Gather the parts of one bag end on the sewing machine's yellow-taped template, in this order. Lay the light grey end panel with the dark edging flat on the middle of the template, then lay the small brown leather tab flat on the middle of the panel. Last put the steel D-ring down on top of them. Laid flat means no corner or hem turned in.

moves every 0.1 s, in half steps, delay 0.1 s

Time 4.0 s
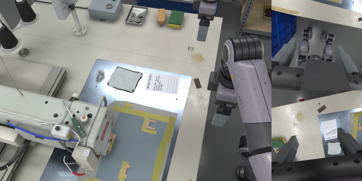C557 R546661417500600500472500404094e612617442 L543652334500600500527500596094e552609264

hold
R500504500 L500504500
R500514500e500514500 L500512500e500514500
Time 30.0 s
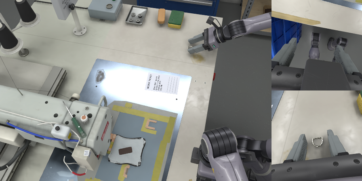C557 R545727457418556512514500599050e661688460 L534691303500600500527500596094e555655237

hold
hold
hold
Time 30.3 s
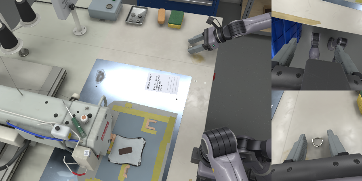C557 R545727457418556512514500599039e661688460 L534691303500600500527500596094e555655237

hold
hold
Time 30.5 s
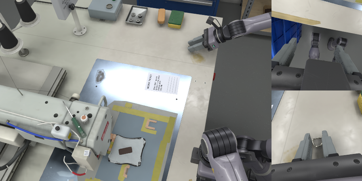C557 R545727457418556512514500599027e661688460 L534691303500600500527500596094e555655237

R500500500
R500488500
R498472496
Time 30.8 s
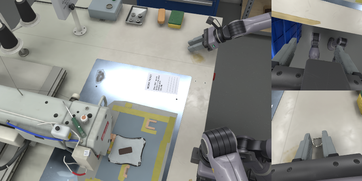C557 R545727457418557512514500599027e661688460 L534691303500600500527500596094e555655237

R492454482
R486448467
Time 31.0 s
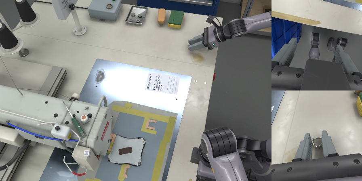C557 R544724457418557512514500599027e660687460 L534691303500600499527500596094e555655237

R483460464
R484478468
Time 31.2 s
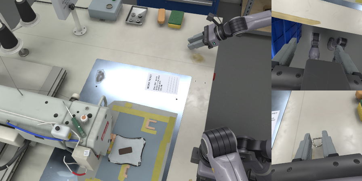C557 R543718453418556512514500599027e657685460 L534691303500600500527500596094e555655237

R490492481
hold
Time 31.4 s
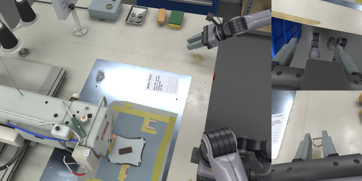C557 R541716450418556512514500599027e656684460 L534691303500600499527500596094e555655237

hold
hold
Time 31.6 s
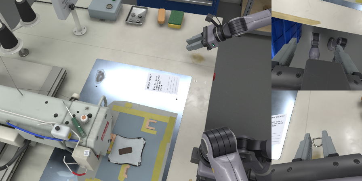C557 R541716449418556512514500599027e656684460 L534691303500600499527500596094e555655237

R490500481
R475500456
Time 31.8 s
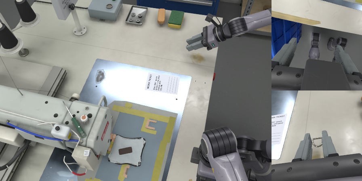C557 R540716448418556512514500599027e654683460 L534691303500600499527501596094e555655237

R460498430500496500500
R448498413500492500500
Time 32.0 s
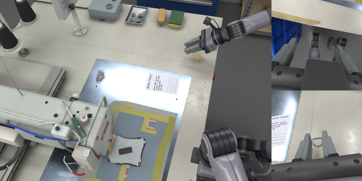C557 R536716441418556511513500599027e648681460 L534691303500600499527500596094e555655237

R442498403499490498500
R440496399499488498500
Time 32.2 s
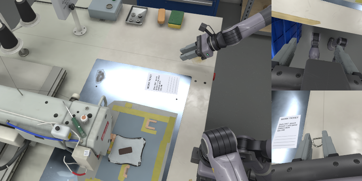C557 R530716430418557508510500600027e638677459 L534691303500600499527501596094e555655237

R440496399499486498500e408470472
R440498399500486500500e409472465
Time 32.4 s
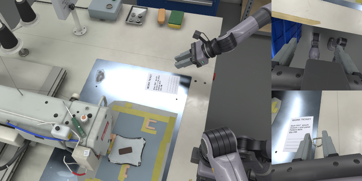C557 R523716420418558504505500600027e628674456 L534691303500600499527501596094e555655237

R442496399500486500500e410476458
R442496399500486500500e415482453
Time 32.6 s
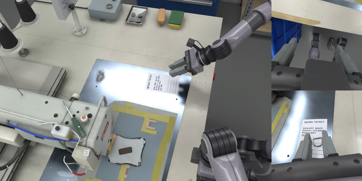C557 R516715409418558500500500600027e618672451 L534691303500600499527501596094e555655237

R440498399500486500500e416486446
R440498399500486500500e421492442
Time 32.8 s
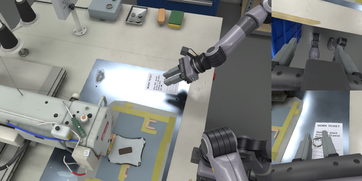C557 R510715398419558496494500600027e609670445 L534691303500600499527501596094e555655237

R442496399498486501500e426496438
R443496401498486501500e431498434
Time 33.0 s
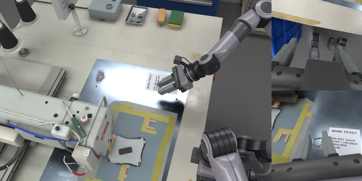C557 R503715387419558491489500599027e600669439 L534691303500600499527501596094e555655237

R441496401501486502500e435500428
R440498399501486502500e436506421
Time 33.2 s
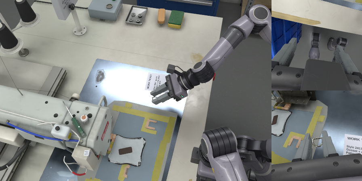C557 R497714376419558487484500599027e593669431 L534691303500600499527501596094e555655237

R440498399499486503500e444510419
R441498401499486503500e449514415
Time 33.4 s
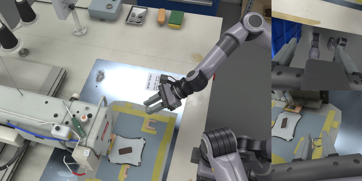C557 R490714365420557483479500598027e587670422 L534691303500600499527501596094e555655237

R439500402499488503500e453520409
R439502402499488503500e456528401
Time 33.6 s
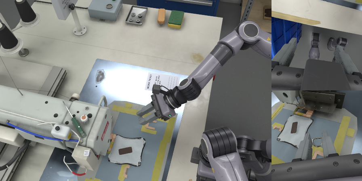C557 R483714354421557479474500597027e581672412 L534691303500600499527501596094e555655237

R442508405499490503500e464532396
R445516412499494503500e474540392
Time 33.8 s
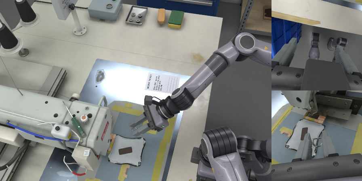C557 R477715343421556475471500596027e577676400 L534691303500600499527501596094e555655237

R459522435e484540411
R474526459501500502500e492534436
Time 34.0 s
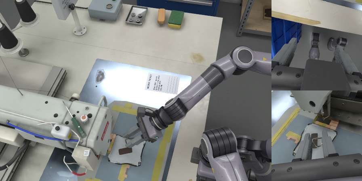C557 R473717335421556474469500595027e575680390 L534691303500600500527500596094e555655237

R487516484e498520470
hold
